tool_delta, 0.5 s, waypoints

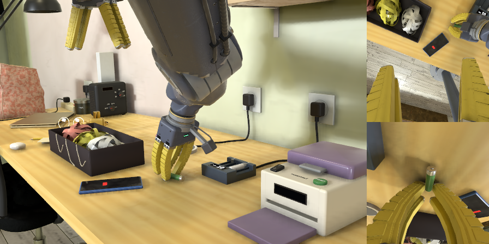R -53 325 948, -26 93 26, -67 2 -74, 11. L -204 10 951, 0 100 0, 91 0 -41, 110. Camera 337, -1 20 98, 100 3 0

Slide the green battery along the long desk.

R533535483473499435497 L500500500
